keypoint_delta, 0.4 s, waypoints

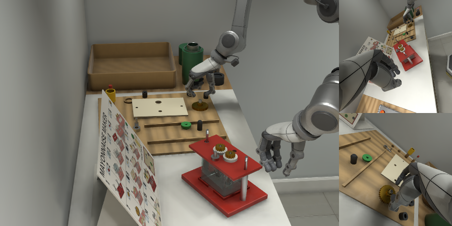R 116 866 1682, -2 100 0, -99 -2 -15, 19, tips 16 26 122, 17 75 123, 6 47 80, -11 43 71. L 259 677 955, 0 100 -1, 60 0 -80, 14, tips 16 -35 134, 25 -66 135, 6 -66 135, -11 -66 131. Base. Camera 925, 0 49 87, 100 0 0

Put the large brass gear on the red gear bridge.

R500534499502500500502500500t500500500i500500500m500500500r500500500 L500500500502500497497500504t500500500i500500500m500500500r500500500 B500500500
